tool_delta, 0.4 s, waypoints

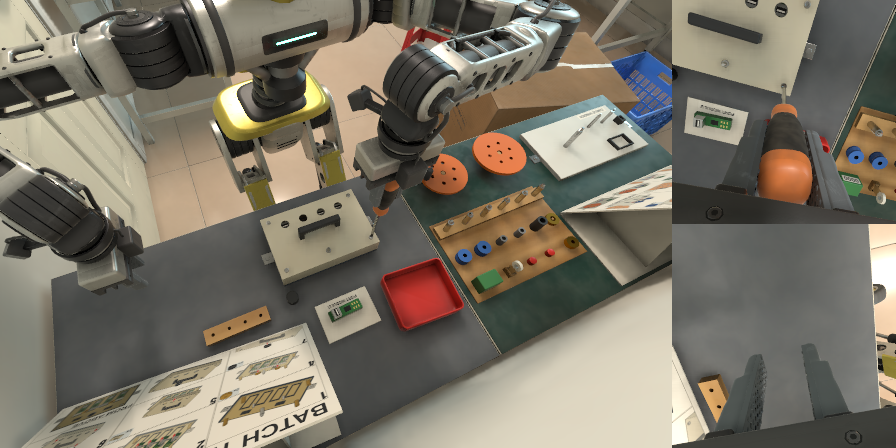R -308 538 191, 0 100 0, -40 0 92, 30. L 101 442 297, 0 100 0, 90 0 44, 29. Base. Camera 1451, 4 88 48, 100 -5 0

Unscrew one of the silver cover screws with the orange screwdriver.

R500499501 L500500506500500561473 B500500500
